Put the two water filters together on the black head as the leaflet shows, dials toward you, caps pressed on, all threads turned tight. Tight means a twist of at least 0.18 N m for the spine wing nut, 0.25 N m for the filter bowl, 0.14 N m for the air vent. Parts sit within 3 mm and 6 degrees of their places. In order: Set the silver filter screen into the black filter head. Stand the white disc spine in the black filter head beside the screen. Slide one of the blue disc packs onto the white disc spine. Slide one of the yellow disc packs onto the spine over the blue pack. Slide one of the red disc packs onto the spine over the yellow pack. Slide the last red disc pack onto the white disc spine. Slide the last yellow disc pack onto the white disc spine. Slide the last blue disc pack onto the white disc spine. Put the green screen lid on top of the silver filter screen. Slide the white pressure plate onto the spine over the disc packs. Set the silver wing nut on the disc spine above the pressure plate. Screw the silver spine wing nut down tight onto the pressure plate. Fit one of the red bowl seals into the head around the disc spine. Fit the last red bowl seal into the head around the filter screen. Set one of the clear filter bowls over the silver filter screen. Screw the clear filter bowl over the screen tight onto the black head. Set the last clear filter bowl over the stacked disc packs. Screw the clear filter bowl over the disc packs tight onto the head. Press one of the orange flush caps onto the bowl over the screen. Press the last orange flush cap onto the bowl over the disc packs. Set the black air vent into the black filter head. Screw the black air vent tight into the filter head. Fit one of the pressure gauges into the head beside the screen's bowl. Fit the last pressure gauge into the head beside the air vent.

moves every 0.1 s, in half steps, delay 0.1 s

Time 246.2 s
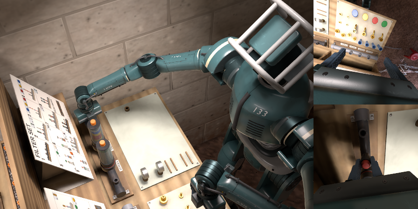C551 R410863509501600499590500544027e480787528 L523784372500600500547500412110e587741335

R499500503502614499500e505506497
R499500503502608499500
R499500503502572499500
R499500503502526499510
R499500503500468500507
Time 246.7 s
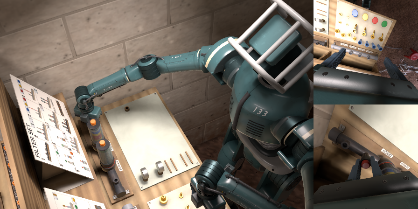C551 R410863509501600499594499466027e480788528 L523784372500600500547500412110e587740335

R501500502500420500500
R502500499500394500500
R499498498500388500500
R500498500500388500500
R500500500500388500500
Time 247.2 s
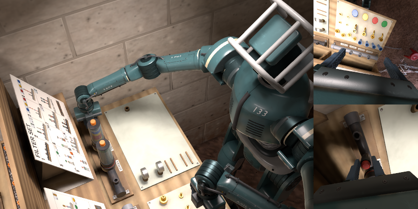C551 R409863509500600499592500540034e480788528 L523784373501600500547500412110e587741335

R500502500500388500500
R500500500500396500490
R500500500500430500500
R500500500500476500500
R502500503500536500500
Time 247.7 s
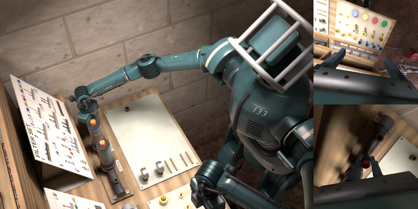C551 R409863509500600499534501594027e480787528 L523784372501600500547500412110e587741335

R501500502500582500500
R501500502500608500496
R501500502500612500500
R501500502502610499500
R501500502502610499500
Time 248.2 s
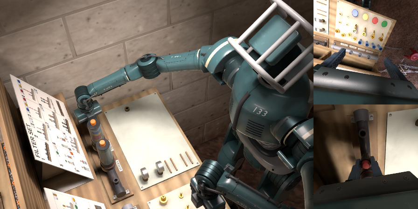C551 R410863509500600499590500544027e480788528 L523784372501600500547500412110e587740335

R501500502500612500500
R499500503500606500500
R499500503500570500500
R499500503500526500510
R499500503500466500508
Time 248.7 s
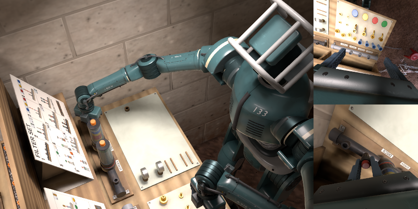C551 R410863509500600499594499466027e480788528 L523784372500600500547500412110e587740335

R498500501500418500500
R499500498500392500500
R501500497500388500500
R502500499500388500500
R500500500500390500500
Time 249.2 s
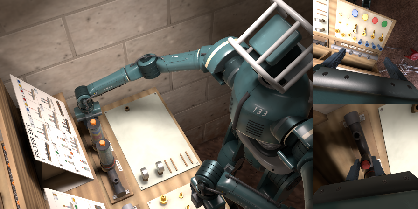C551 R410863509500600499591500541035e480788528 L523784373501600500547500412110e587740335

R500500500500390500500
R500500500499396498489
R500500500500428500500
R500500500500474500500
R501500502500536500500
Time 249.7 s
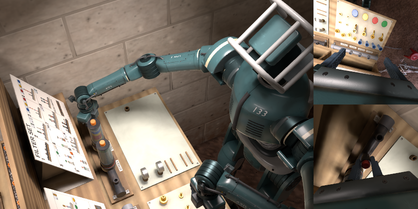C551 R409863509500600499534501594027e480787528 L523784372501600500547500412110e587740335

R501500502500584500500
R501500502502608499496
R501500502502612499500
R501500502500610500500
R501500502500612500500
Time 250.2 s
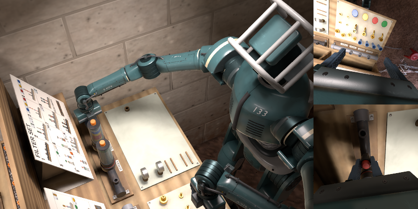C551 R409863509500600499590500544027e480787528 L523784373501600500547500412110e587740335

R501500502502612499500
R499500503502606499500
R499500503500570500500
R499500503500532500500
R498500501502510499500
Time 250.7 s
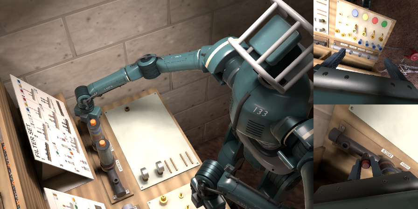C551 R410863509500600499594499465027e480788528 L523784372500600500547500412110e587740335

hold
R498500501500500500500
hold
hold
R499500503500454500510
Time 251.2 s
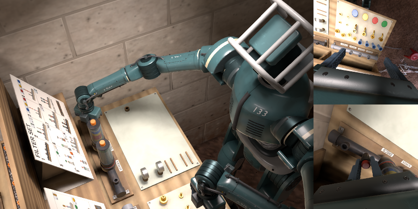C551 R410863509501600499593499463027e480788528 L523784373500600500547500412110e587740335

R499500503500410500507
R500500500500388500500
R499500498500390500500
R499500498500390500500
R499500498499388498500
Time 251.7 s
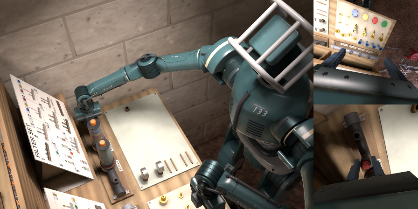C551 R409863510500600499592500540034e480787528 L523784373501600500547500412110e587740335

R502500499499388498500
R502500499498394501490
R500500500498428501500
R500500500500476500500
R499500503502536499500
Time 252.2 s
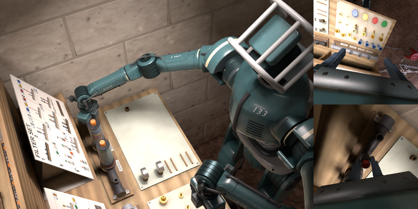C551 R409863509500600499534501594027e480787528 L523784372501600500547500412110e587740335

R499500503502582499500
R499500503502606499496
R499500503502612499500
R499500503502614499500
R499500503502612499500
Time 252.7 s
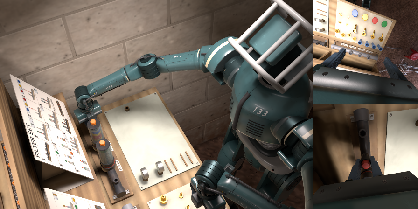C551 R410863509500600498590500544027e480787528 L523784372500600500547500412110e587740335

R499500503502612499500
R499500503502606499500
R499500503502572499500
R499500503502528499510
R499500503502466499507
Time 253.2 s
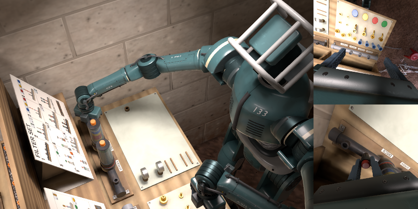C551 R410863509500600499594499466027e480788528 L523784372500600500547500412110e587740335

R501500502500418500500
R502500499500394500500
R500500500500390500500
R499500498500388500500
R500500500500388500500
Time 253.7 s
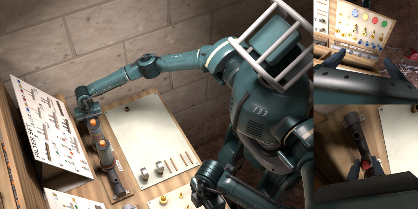C551 R410863509500600499592500540034e480787528 L523784373500600500547500412110e587740335

R500500500500388500500
R500500500499396498489
R500500500499430498500
R501500502500474500500
R499500503500534500500
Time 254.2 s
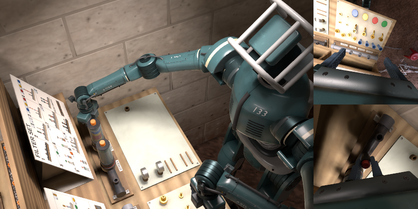C551 R409863509501600499535501594027e479787527 L523784372501600500547500412110e587740335

R499500503500582500500
R499500503502608499500
R499500503502614499500
R499500503503614501500e506508501
R499500503503612501500
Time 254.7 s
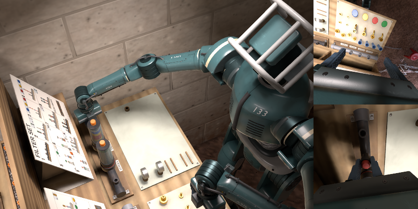C551 R410863509501600498590500544027e479787527 L523784372500600500547500412110e587740335

R499500503502614499500
R499500503502606499500
R499500503502572499500
R499500503502526499510
R499500503500468500508
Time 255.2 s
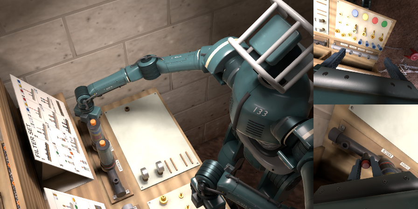C551 R410864509500600499594499466027e480789527 L523784372500600500547500412110e587741335

R499500503500420500500
R502500499500394500500
R501500497500388500500
R500500500500388500500
R500500500500388500500
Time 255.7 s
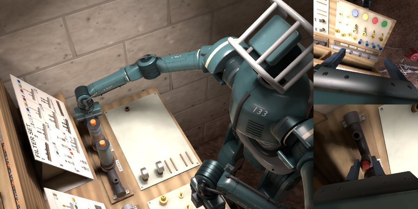C551 R410863509500600499591500540035e480788528 L523784373500600500547500412110e587741335

R500500500500390500500
R500500500500396500489
R500500500500430500500
R500500500500474500500
R501500502500534500500
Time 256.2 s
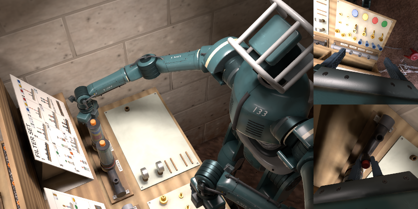C551 R409863509500600499535501594027e480788528 L523784372501600500547500412110e587741335

R501500502500582500500
R501500502502606499496
R501500502502612499500
R501500502500612500500
R501500502500612500500
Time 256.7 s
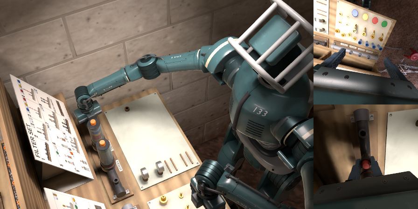C551 R410863509500600499590500544027e480788528 L523784372501600500547500412110e587741335

R501500502502612499500
R499500503502606499500
R499500503500570500500
R499500503500526500510
R498500501500466500508
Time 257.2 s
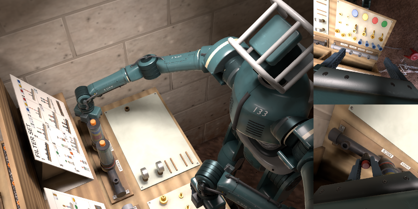C551 R410864509500600499594499465027e480788528 L523784372500600500547500412110e587741335

R498500501500418500500
R501500497500392500500
R502500499500388500500
R500500500500388500500
R500500500500390500500
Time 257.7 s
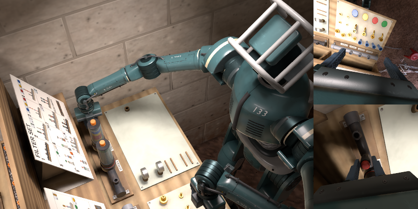C551 R410864509500600499591500540035e480788528 L523784373501600500547500412110e587741335

R499500498500388500500
R500500500500396500489
R500500500500428500500
R500500500500474500500
R501500502500536500500
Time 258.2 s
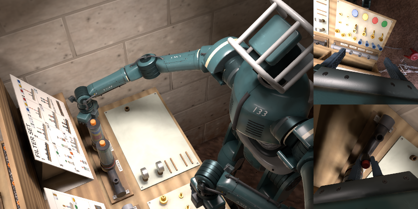C551 R409864509500600499534501594027e480787528 L523784372501600500547500412110e587741335

R501500502500584500500
R501500502502606499496
R501500502502610499500
R501500502500612500500
R501500502500612500500
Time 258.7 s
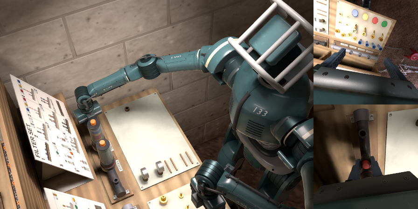C551 R410864509500600499590500543027e480788528 L523784372501600500547500412110e587741335

R501500502500610500500
R499500503502606499500
R499500503502572499500
R499500503500534500500
hold
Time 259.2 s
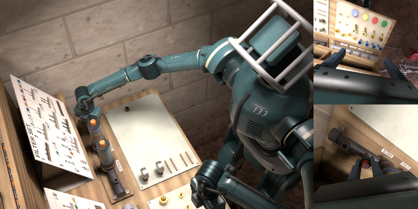C551 R410864509500600499594499465027e480788527 L523784372500600500547500412110e587741335

hold
R499500503500456500510
R499500503500412500507
R498500501500388500500
R499498498500386500500
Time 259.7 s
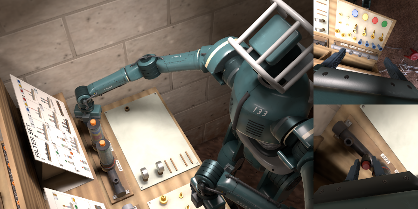C551 R410864510500600499600500501034e480788528 L523784373501600500547500412110e587741335

R501500497500388500500
R501500497499390498500
R500500500499390498500
R500500500498396501489
R500500500498428501500
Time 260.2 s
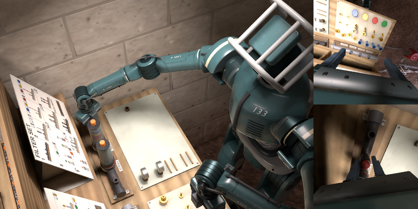C551 R410864509501600499554500584033e479787527 L523784373501600500547500412110e587741335

R501500502500474500500
R501500502502534499500
R501500502502580499500
R501500502500604500500
R501500502500608500500
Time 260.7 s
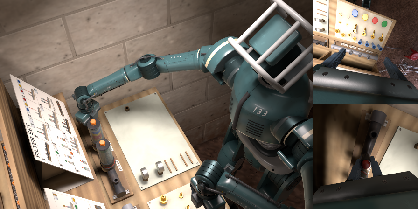C551 R409864509500600499565501576027e479787527 L523784373501600500547500412110e587741335

R501500502502608499500
R501500502502608499500
R501500502502608499500
R501500502502602499500
R499500503502568499500
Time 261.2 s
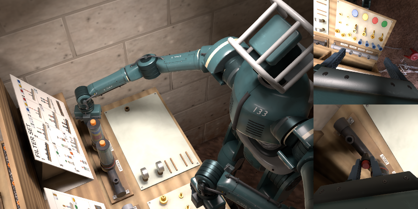C551 R410864509500600499600500490027e480788528 L523784373500600500547500412110e587741335

R499500503500532500500
R498500501500510500500
hold
hold
R498500501500456500510
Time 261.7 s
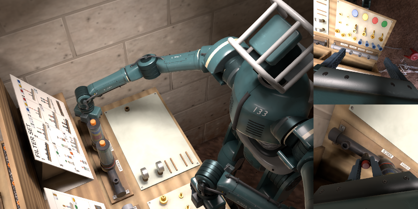C551 R410864509500600499595499468027e480788528 L523784373500600500547500412110e587741335

R498500501500412500508
R499500503500390500500
R502500499500388500500
R502500499500390500500
R499500498500390500500
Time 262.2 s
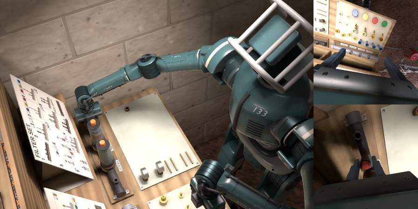C551 R410864509500600499589500545035e480788528 L523784373501600500547500412110e587741335

R500500500500390500500
R500500500500394500489
R500500500500430500500
hold
R501500502500526500500
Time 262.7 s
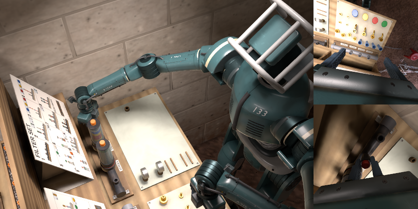C551 R409864509500600499530501595027e479787528 L523784372501600500547500412110e587741335

R501500502500560500500
R501500502500556500496
R501500502500530500500
hold
hold
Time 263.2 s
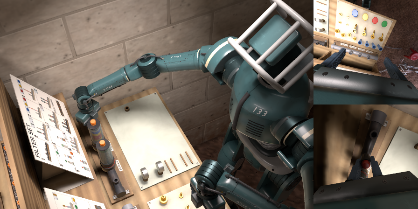C551 R409864509500600499557501582027e480787528 L523784372501600500547500412110e587741335

R499500503500542500492
R499500503500574500500
R501500502500562500500
R501500502
hold
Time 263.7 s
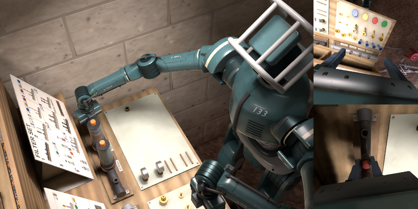C551 R409864509500600499582501558027e480787528 L523784373501600500547500412110e587741335

R501500502502504499504
hold
R501500502500504500510
R499500503499504498508
hold
R501500497500500500500
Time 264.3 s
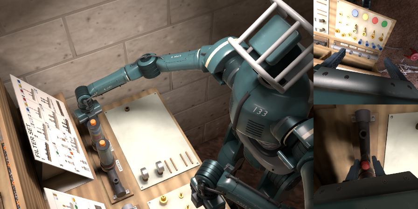C551 R410864510500600499583500556035e480787528 L523784373500600500547500412110e587741335

hold
R500500500
hold
hold
hold
